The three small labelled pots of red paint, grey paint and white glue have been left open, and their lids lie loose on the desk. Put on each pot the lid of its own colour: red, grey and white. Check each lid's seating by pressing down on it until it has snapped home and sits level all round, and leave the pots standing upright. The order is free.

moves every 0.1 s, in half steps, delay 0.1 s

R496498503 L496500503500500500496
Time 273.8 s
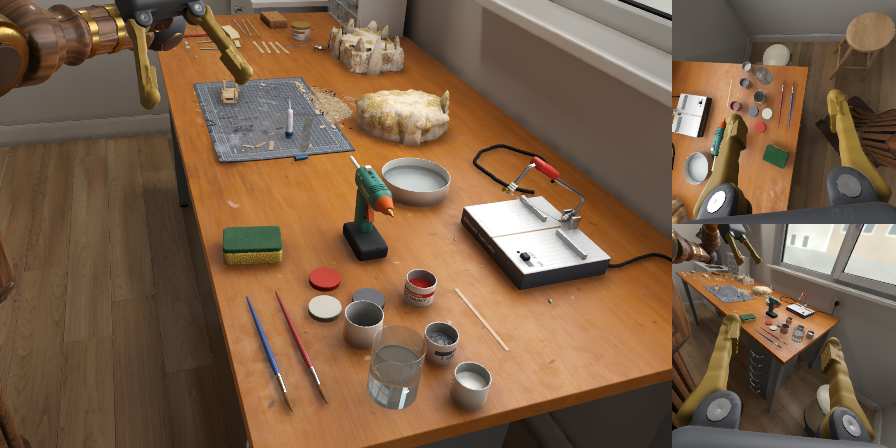C534 R444571303550507586586508449100e355519247 L466565407545574451423503436100e427570494

L509506506500492502500
L530520514499478504496e502474502
L551536520499464506500e501468504
R496498501 L563544526499456506497
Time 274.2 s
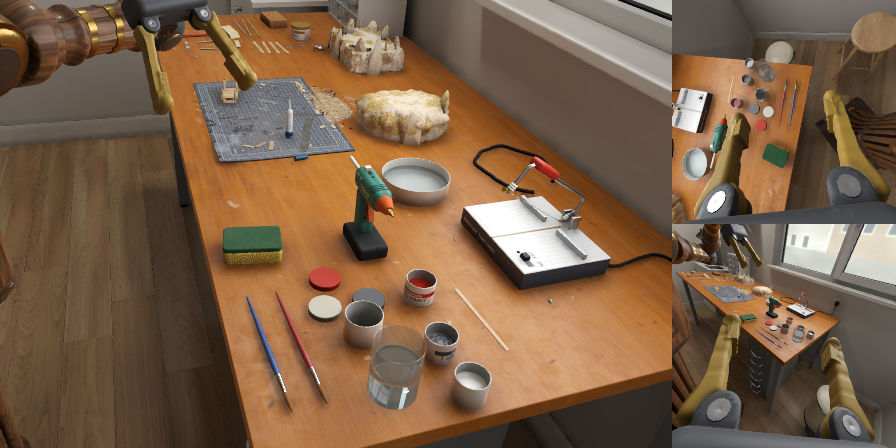C534 R444571303550507586586508449100e355519247 L469567408547575454428502431092e426570494

L565548527499452506500
L565552527499450506496
L563556530497450507500
L561560528497450507496
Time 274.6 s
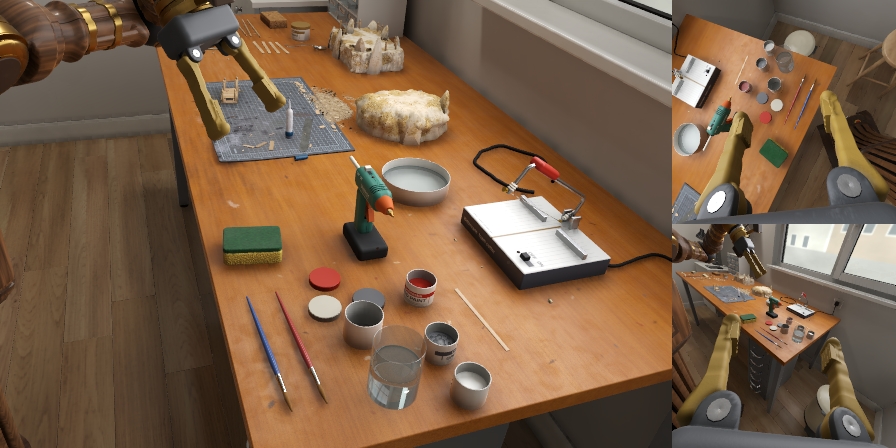C534 R444571303550507586586508449100e355519247 L480575412554577467448500414085e425569495

L557564529499450506500
L555566528500450508496
L551570528500450508500
L544572528500452508497
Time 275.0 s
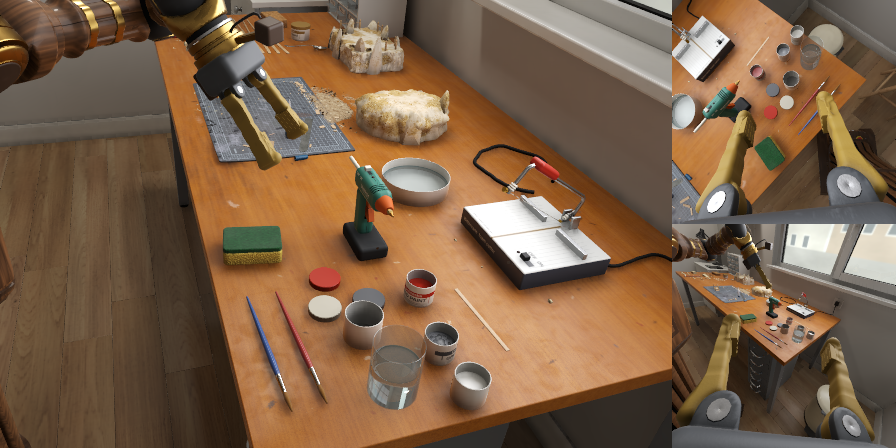C534 R444571303550507586586508449100e355519247 L490586416558580482474497403077e427566494

L541574528499450506500
L536576527499450506496
L532578528499450506500
L526580527499452506500
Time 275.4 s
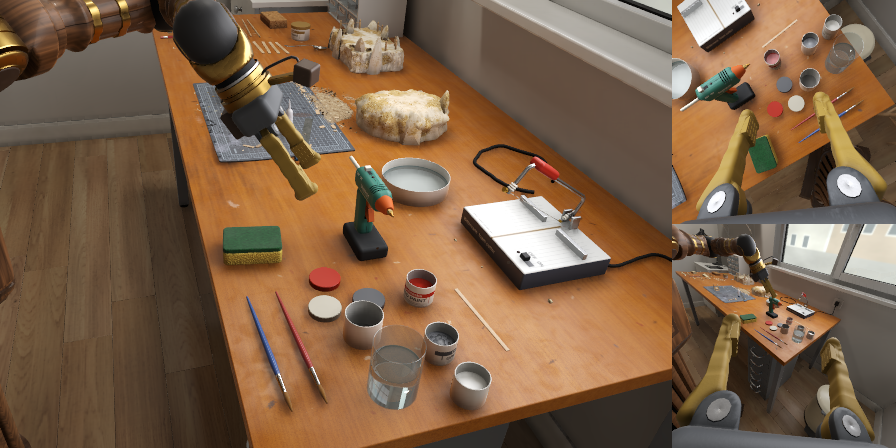C534 R444571303550507586586508449100e355519247 L497599421557582499502496400070e431561492

L520582527500452508500
L516584527498452509500
L513584526498452509500
L509586525499452506497
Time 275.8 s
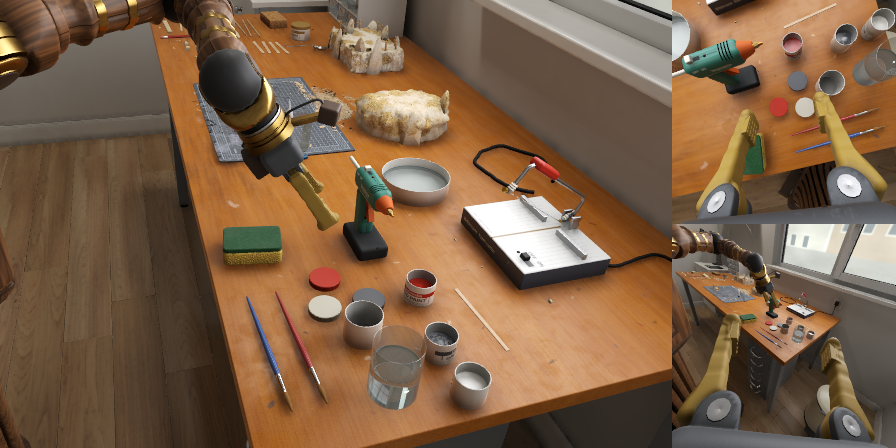C534 R444571303550507586586508449100e355519247 L501613425551585513530497405070e438556488

L505586525499452506497
L501586524500452508500
L497586525498452509500
L495582524500452508500
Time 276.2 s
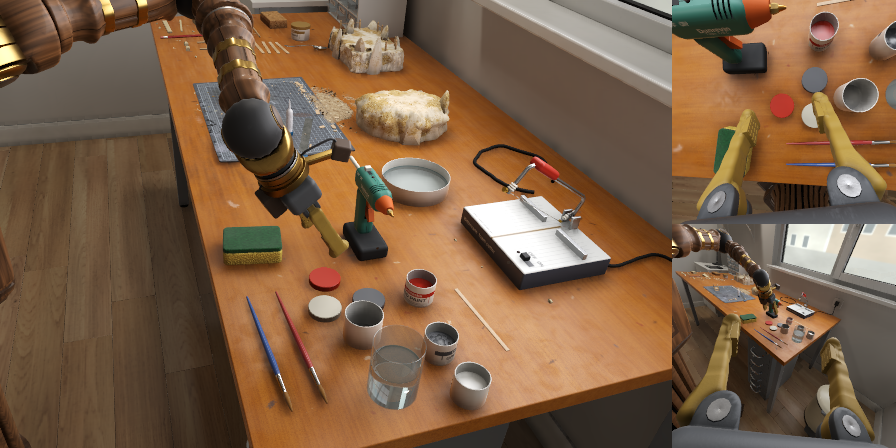C534 R444571303550507586586508449100e355519247 L503628428542587526555498416067e446552481

L493564518499462506500
L494538511
hold
hold
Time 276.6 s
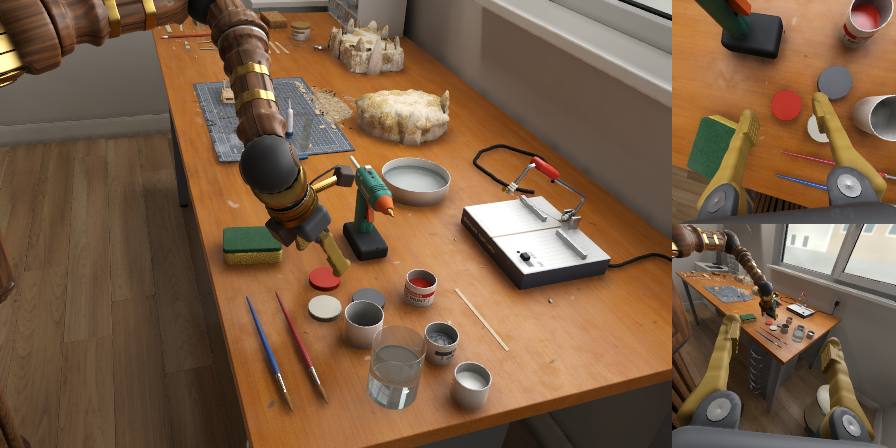C534 R444571303550507586586508449100e355519247 L502638431533588533570500429067e453552474

hold
hold
hold
hold
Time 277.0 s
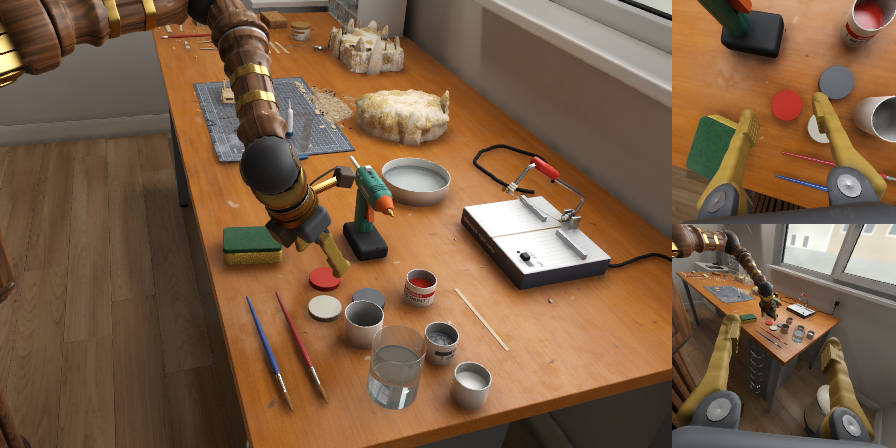C534 R444571303550507586586508449100e355519247 L502638431533588533570500429067e453552474

L495496503
L495496505
L495496505
hold
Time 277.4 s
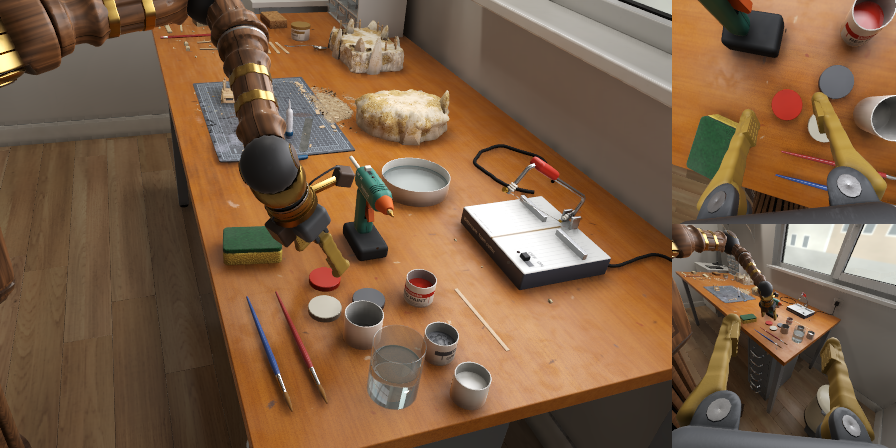C534 R444571303550507586586508449100e355519247 L502638431533588533570500429067e452552475

hold
L504510509
L511524514
L514538518
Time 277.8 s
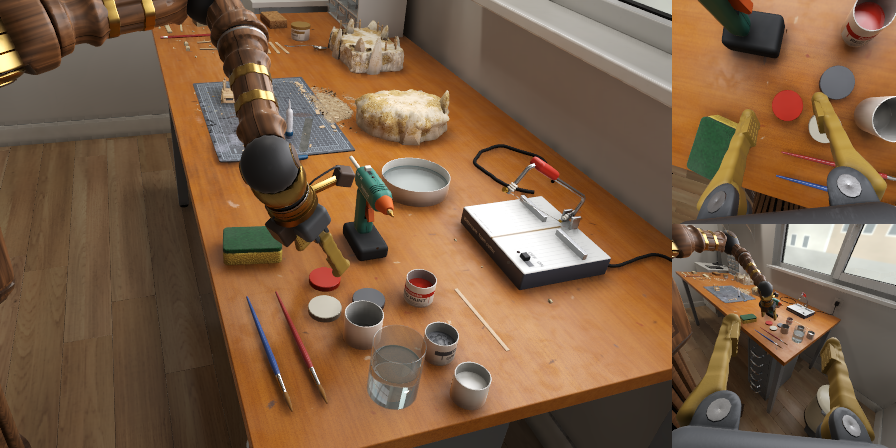C534 R444571303550507586586508449100e355519247 L502638431533588533570500429067e452552475

L511542514
L506542511
L502536508
L499530506
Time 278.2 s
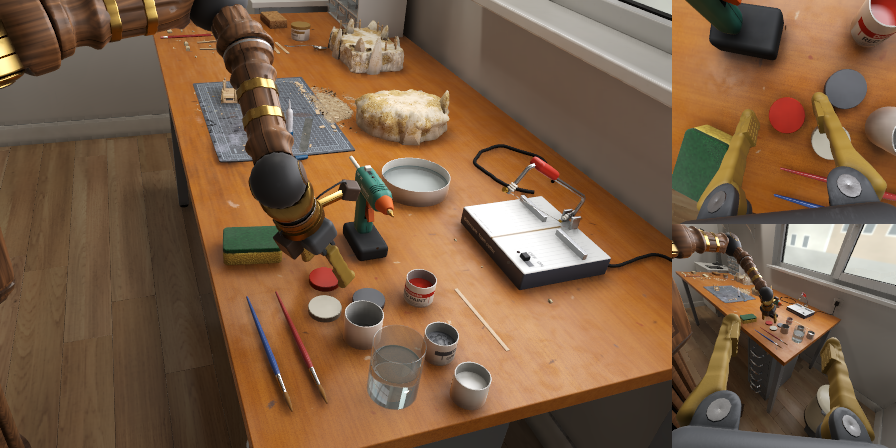C534 R444571303550507586586508449100e355519247 L505646433533588533570500429067e454554473

L498522502
L496512503
hold
hold
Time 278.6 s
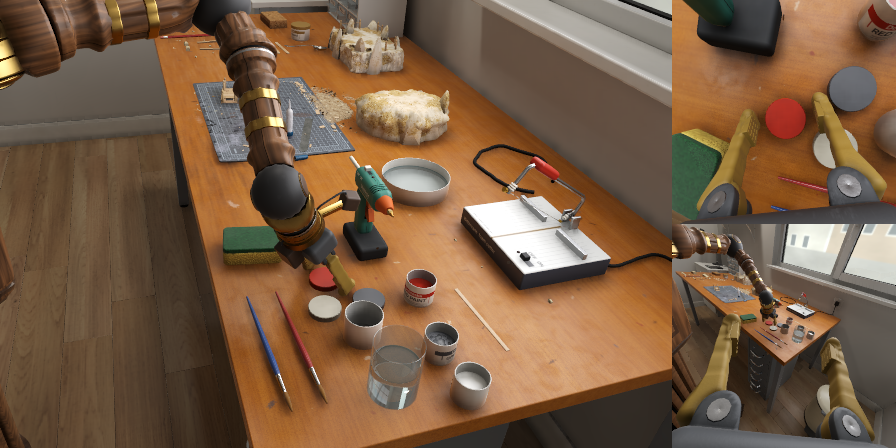C534 R444571303550507586586508449100e355519247 L505649433534588533570500429067e456555471

hold
L496502503500500500490
L496502503500500500490
L496502503500500500490
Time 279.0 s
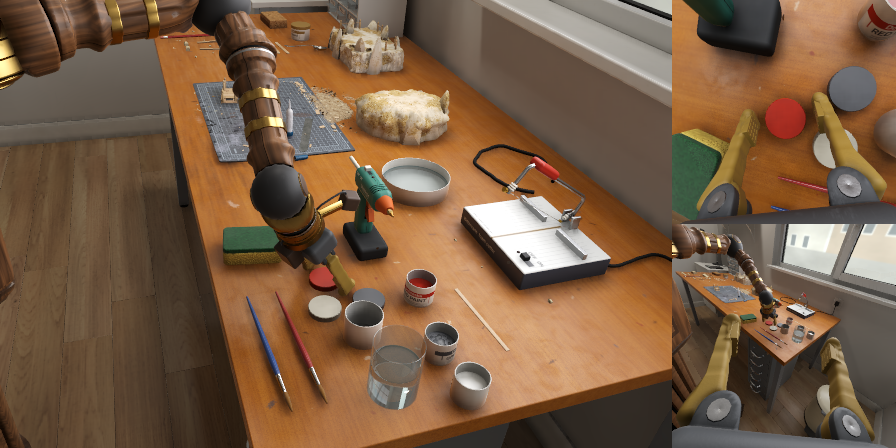C534 R444571303550507586586508449100e355519247 L505649433534588533570500429064e456555471

L498502502500500500487
hold
hold
L497502505500500500493
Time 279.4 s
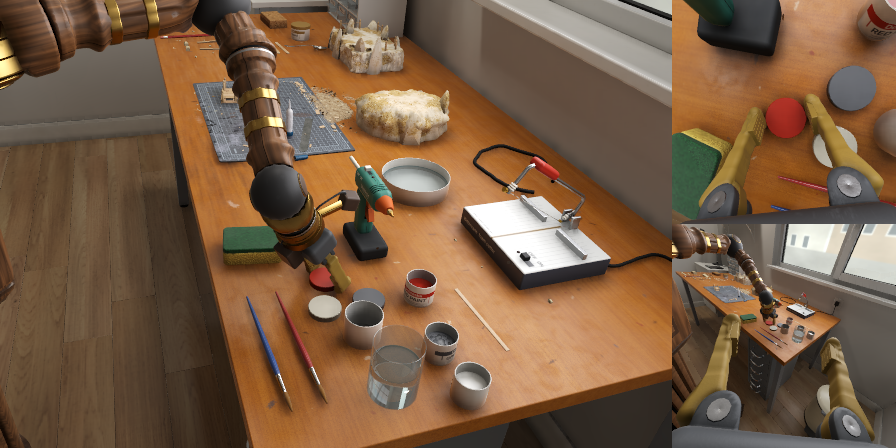C534 R444571303550507586586508449100e355519247 L505649433534588533570500429050e456555471

hold
L502488502
L513460495502504498500
L538436484503510495500
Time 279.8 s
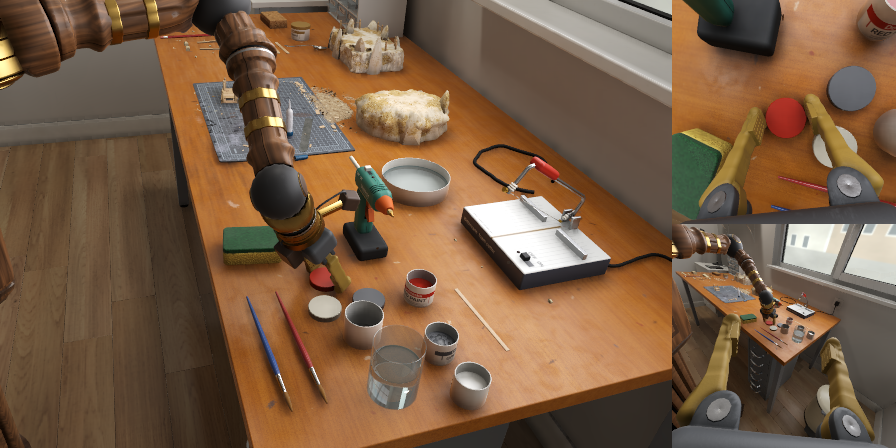C534 R444571303550507586586508449100e355519247 L505649433534588533570500429049e456555471

L563424469506518491500
L589432457510524488500
L606446450511526485500
L608462451511526485500e553494409
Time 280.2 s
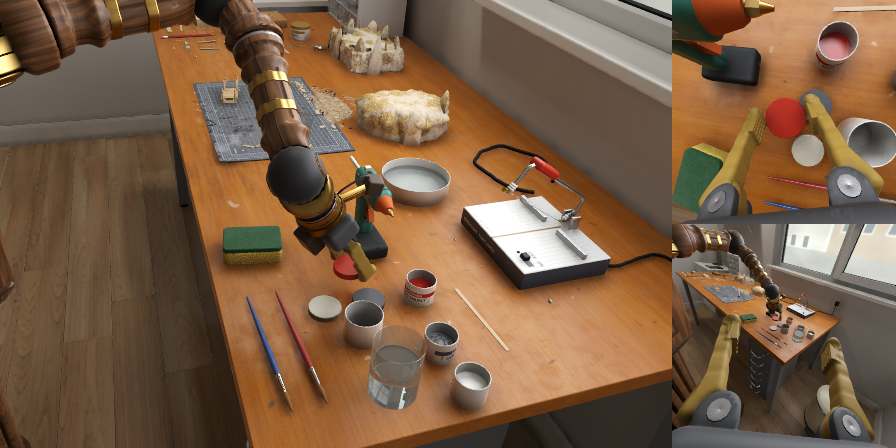C534 R444571304550507586586508449100e355519247 L516638428541585532563499422049e457551469

L600480461509524486500
L576492474508520490500
L544498487505512493500
hold
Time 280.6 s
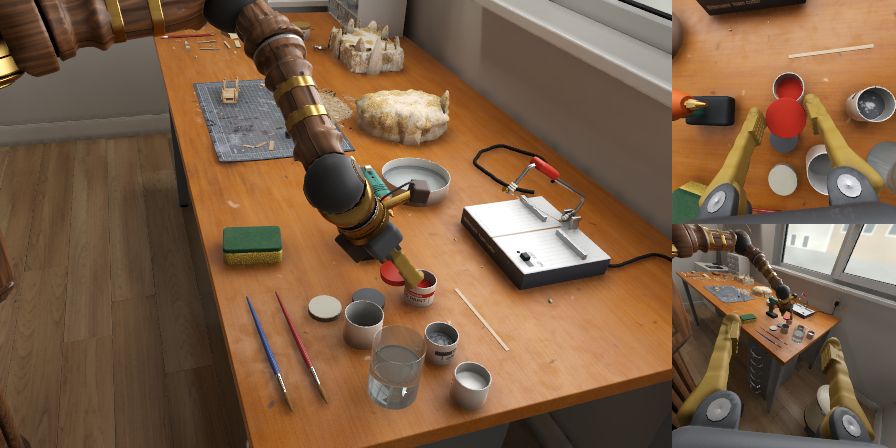C534 R444571304550507586586508449100e355519247 L532634421550581531552500415049e463549459

hold
hold
hold
hold
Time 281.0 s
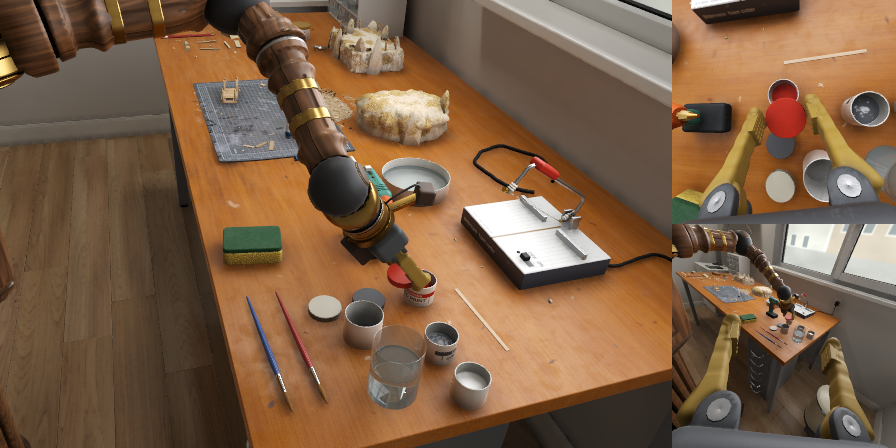C534 R444571304550507586586508449100e355519247 L534634421552580531551500414049e464549457

hold
L511506512
L522516520
L532520524
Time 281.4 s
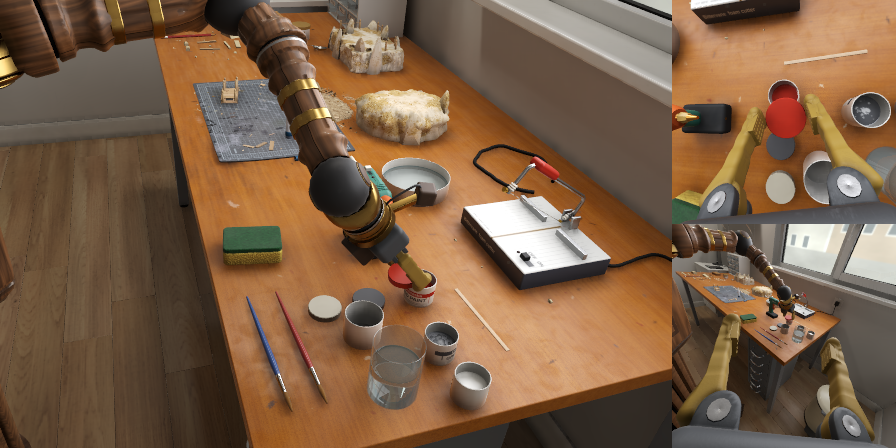C534 R444571303550507586586508449100e355519247 L535635421552580531551500414049e464549457

L529520523
L522512518
L515506513
L510502510
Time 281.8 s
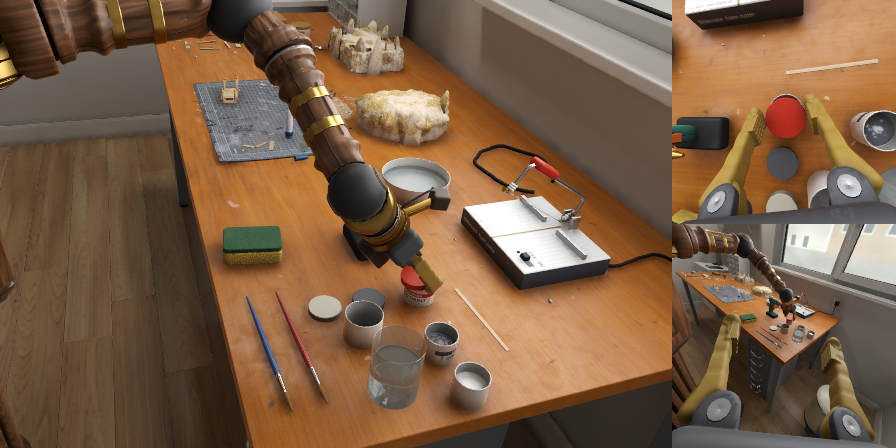C534 R444571303550507586586508449100e355519247 L540638425552580531551500414049e465551455

L508500509
L504500507
L501504506
L499508504
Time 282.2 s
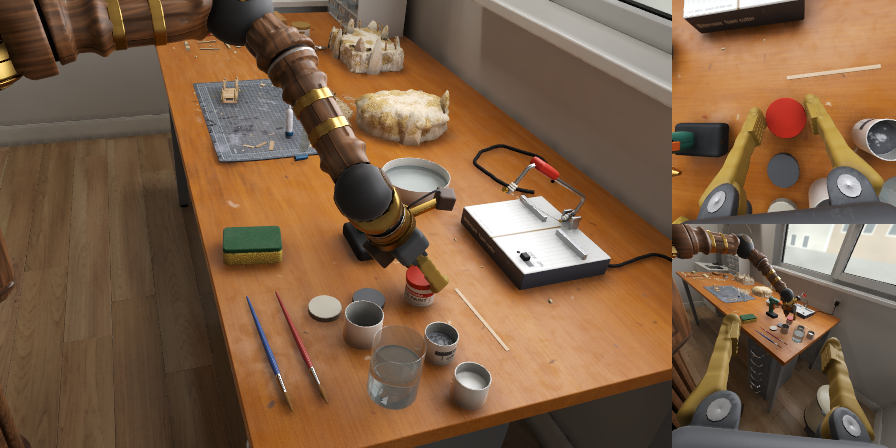C534 R444571303550507586586508449100e355519247 L542639425552580531551500414049e465552455

L497510505
L497508505
hold
L495504503
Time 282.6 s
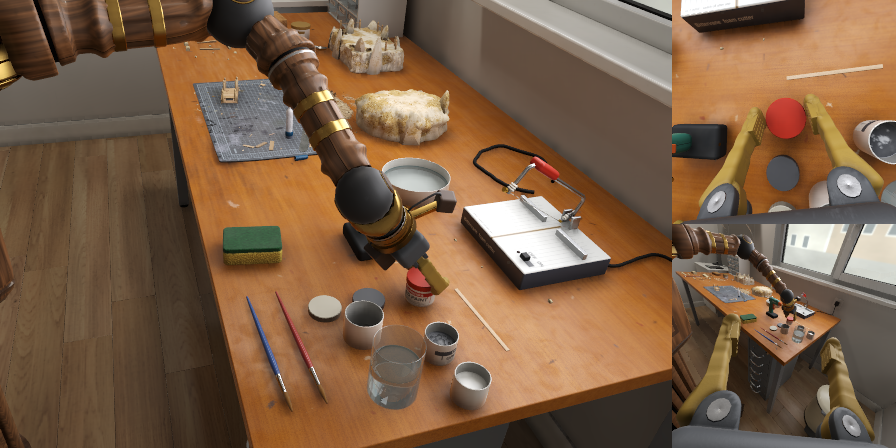C534 R444571303550507586586508449100e355519247 L542640426552580531551500414049e465553454

hold
hold
hold
L495504503500500502510
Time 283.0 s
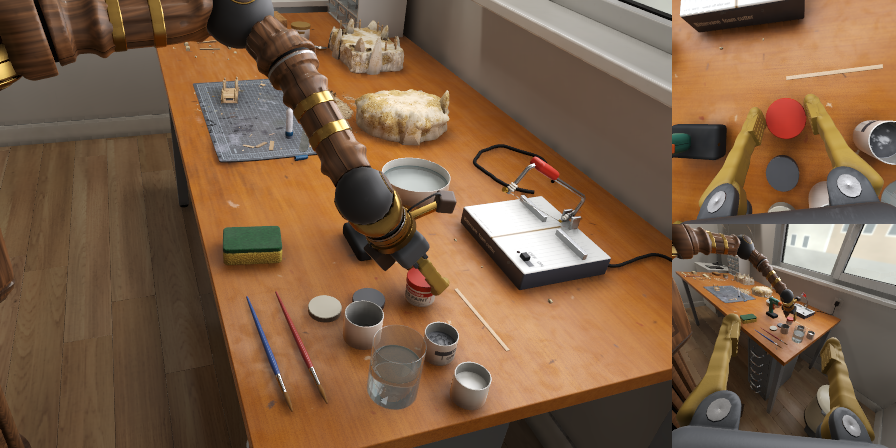C534 R444571303550507586586508449100e355519247 L542640426552580531551500414049e465553454

L495504503500500502507
hold
L495496503
L495488503
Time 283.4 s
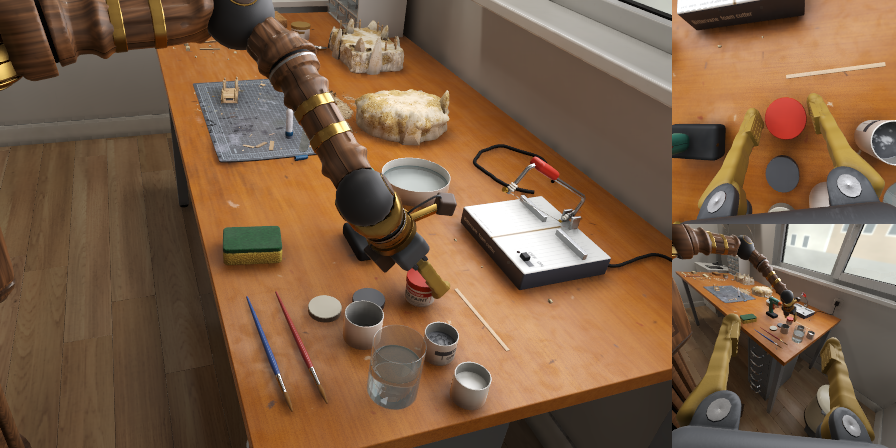C534 R444571303550507586586508449100e355519247 L542641426551580531551500414056e465553454

L496476503
L497470505
L499476506
L501486506
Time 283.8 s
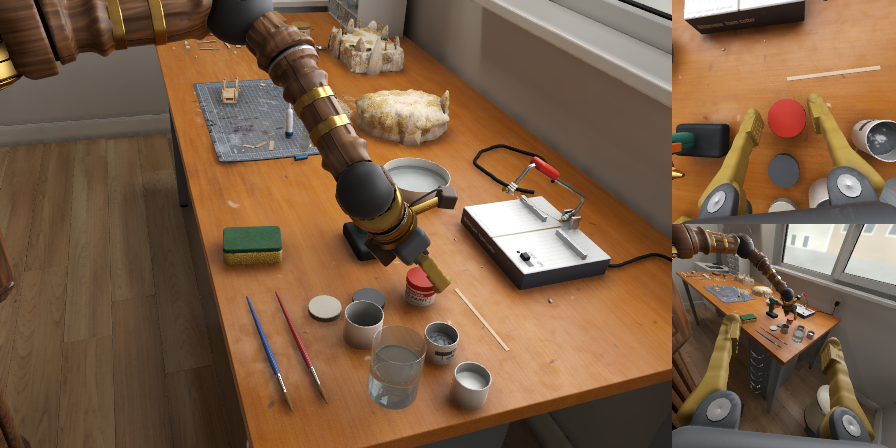C534 R444571303550507586586508449100e355519247 L542638426551580531551500414056e465552455

L501494506
L499496504
hold
L496496503502500498460
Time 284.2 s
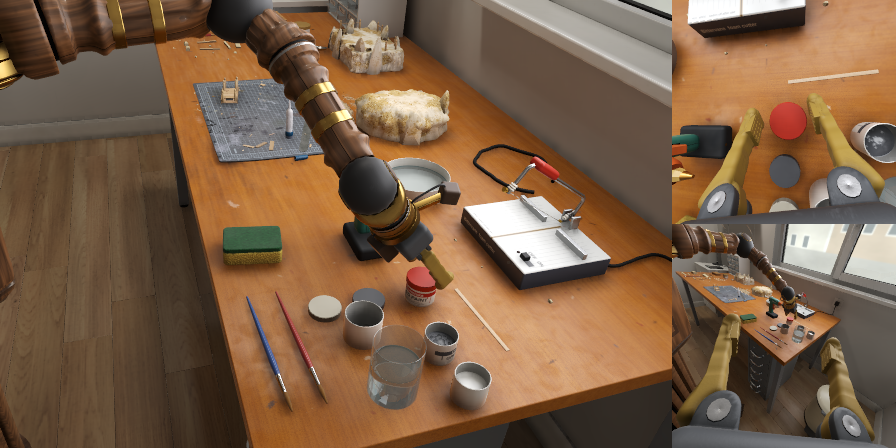C534 R444571303550507586586508449100e355519247 L543637426551580531551500414056e465551455

L496498503502500498460
L496498503500500500460
L495498503500500500460
hold
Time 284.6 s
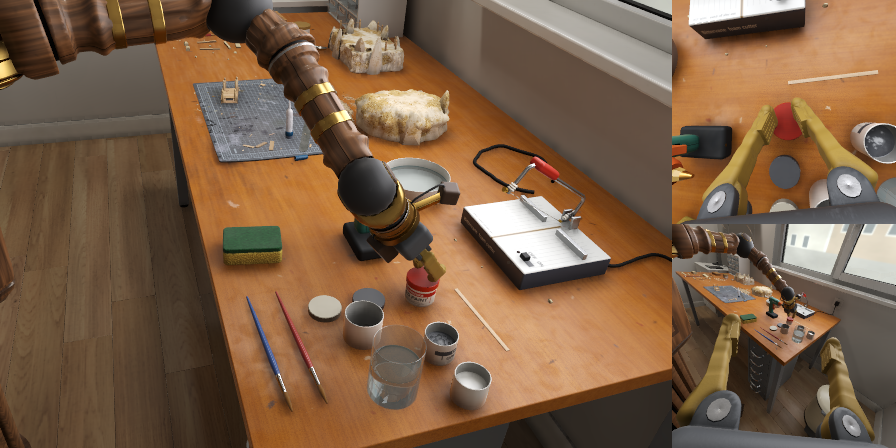C534 R444571303550507586586508449100e355519247 L543637426552580531551500414009e465551455

hold
L495502503
L495510503
L496518503
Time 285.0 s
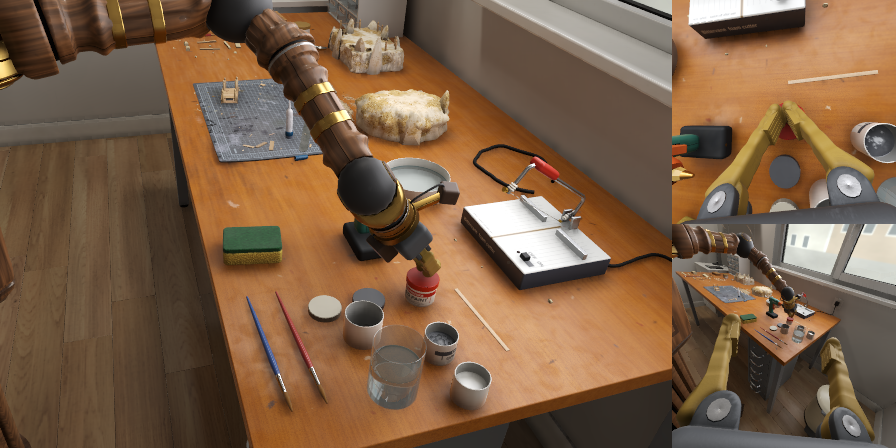C534 R444571303550507586586508449100e355519247 L543637426552580531551500414000e465551455

L496522503
L496524503
L495530503
L495534503
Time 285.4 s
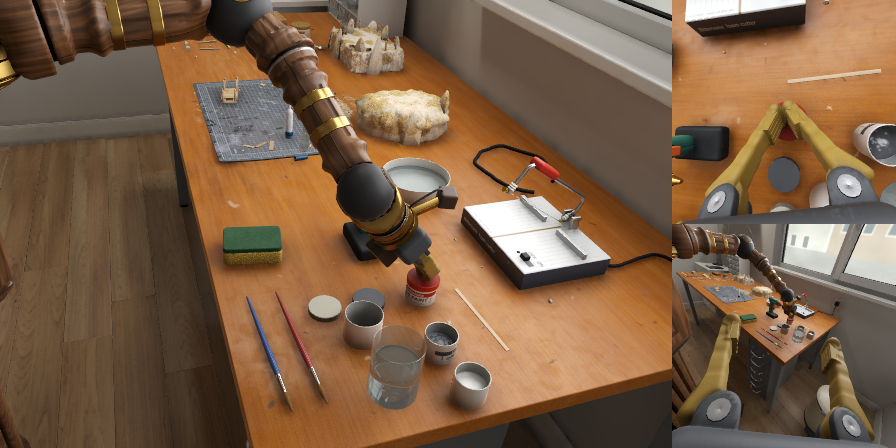C534 R444571303550507586586508449100e355519247 L543639426553579531551499414000e465552455

hold
hold
hold
L495504503
L492478502499500504517
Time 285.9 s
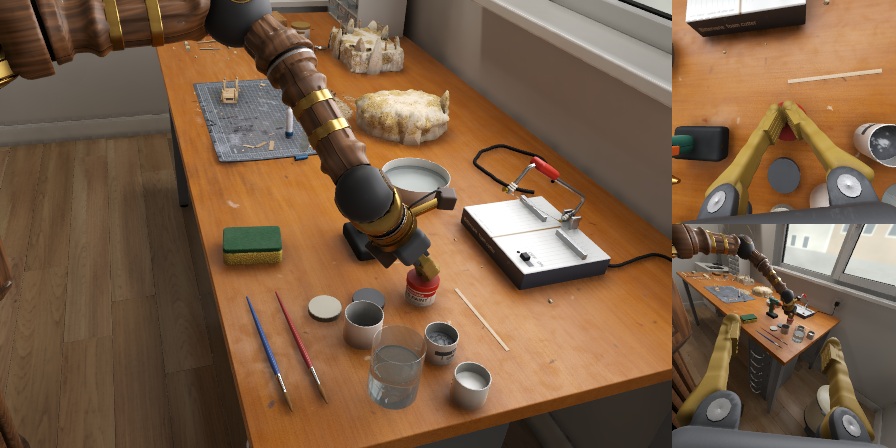C534 R443571303550507586586508449100e355519247 L543639426553579531551499414000e465553454

L479462496497494505500
L462452492497486505540
L438460484495476507526
L425480481494466509525
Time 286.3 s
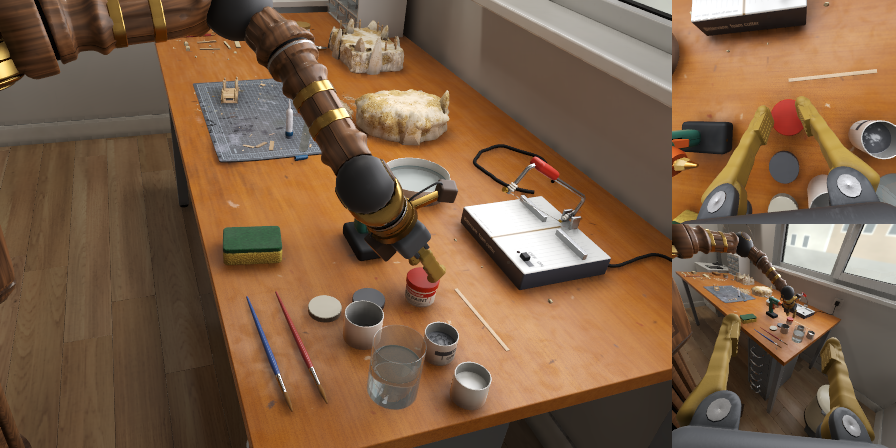C534 R444571304550507586586508449100e355519247 L541635425550580531554500416040e464550456

L418500478492460510500
L416510479490458510500
L421522482490458510500
L430528486492462512500
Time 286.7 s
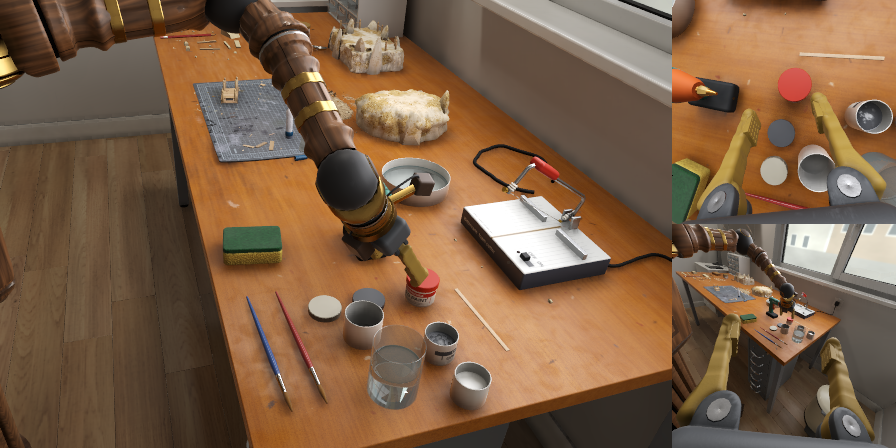C534 R444571303550507586586508449100e355519247 L529633421540584537569499428065e464548456

L451524492496474509500
L473512497497486505500
hold
hold
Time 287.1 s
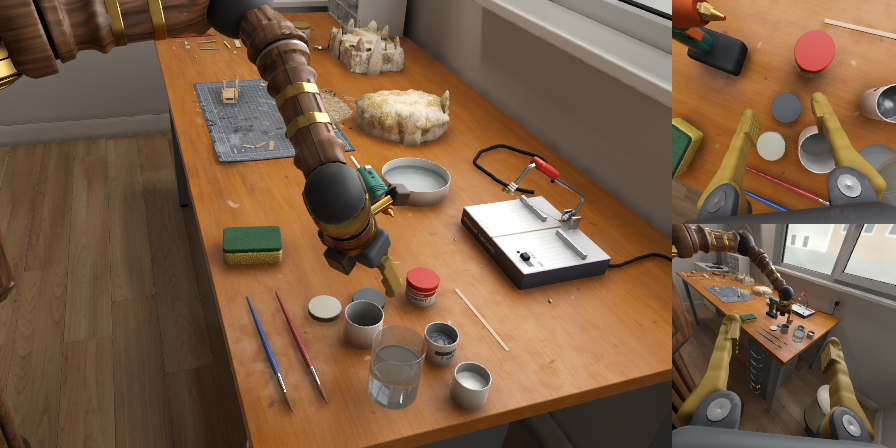C534 R444571303550507586586508449100e355519247 L520637419529587539581500441065e465549454

hold
hold
L502512510
L507526515
L510540518
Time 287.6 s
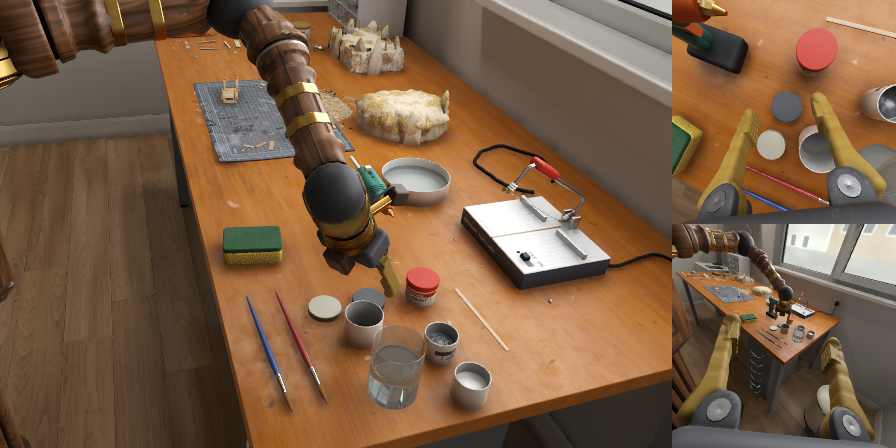C534 R444571303550507586586508449100e355519247 L520638419529588539581500441065e465550454

L507544515
L502540512
L499536506
L499528504
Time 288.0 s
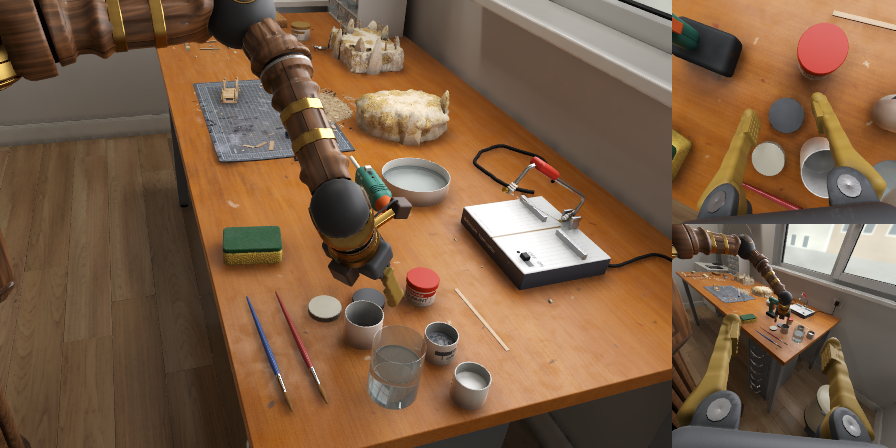C534 R444571303550507586586508449100e355519247 L522645422528588539581500441065e466553453

L496522503
L496512503
hold
hold
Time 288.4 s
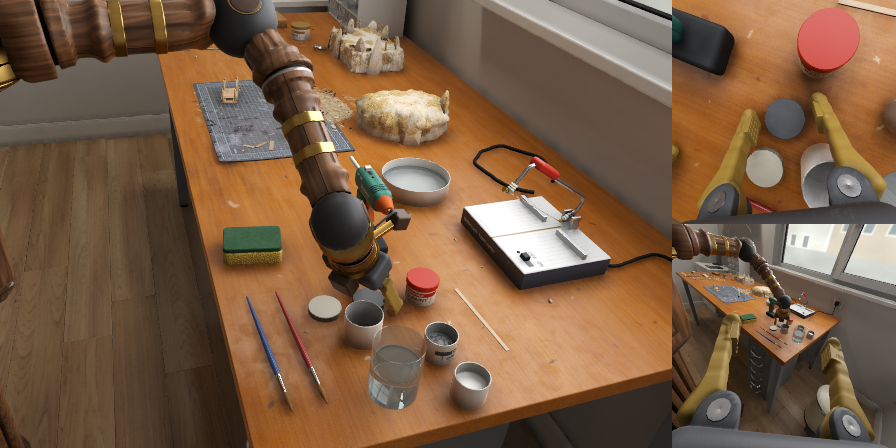C534 R444571303550507586586508449100e355519247 L522649422529587539581500441065e467555451

hold
L496502503500500500490
L496502503500500500490
L496502503500500500490
L496502503500500500487
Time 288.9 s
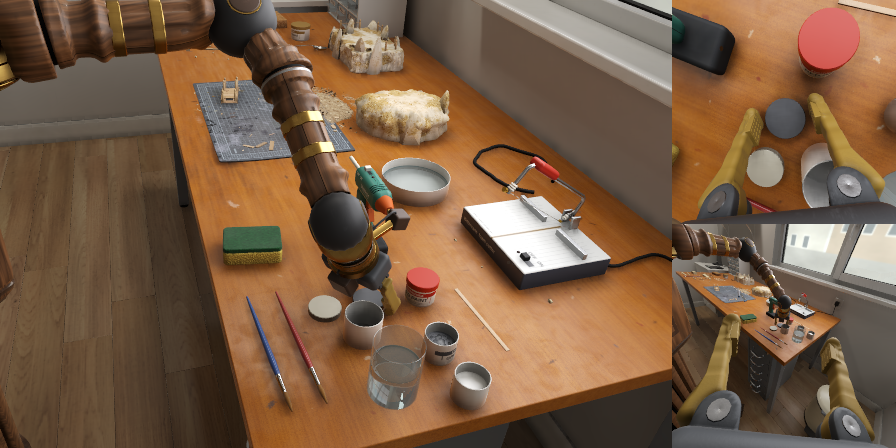C534 R444571303550507586586508449100e355519247 L522649422529587539581500441056e467555451

hold
hold
L498488502500502500500
L498464500500506500494
L500442498502516498500
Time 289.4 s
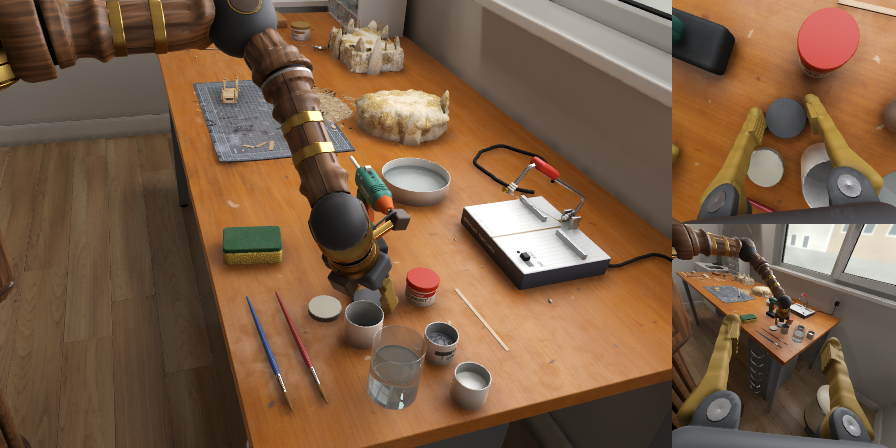C534 R444571303550507586586508449100e355519247 L522649422529587539581500441049e467555451

L499434494501530496500
L500440492503540495500
L504448489503546493500
L507452484503548493500
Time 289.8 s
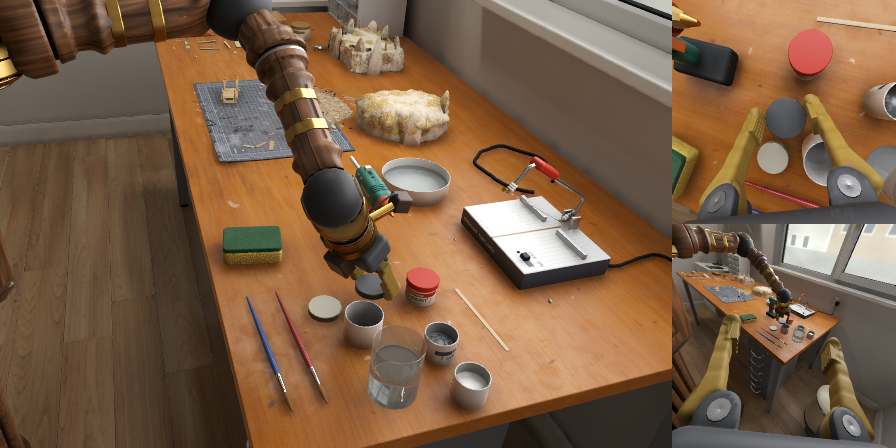C534 R444571303550507586586508449100e355519247 L522640421535587535572499431049e464550456

L508454480503548493500
L509458476503548493500
L510462469503548493500
L513468465501548494500
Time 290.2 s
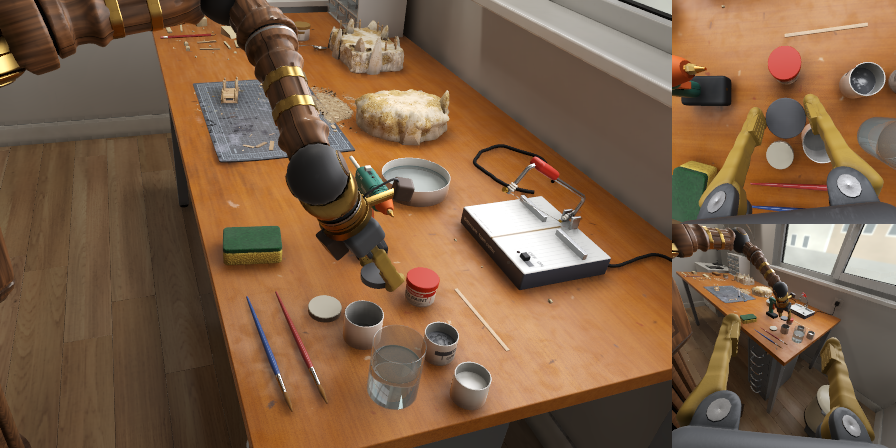C534 R444571304550507586586508449100e355519247 L524632417547585525550498414049e461547462

L514476460501548494500
L518484459501548494500
L520494457503548493500e515506474
L522502457503550493500e519514472
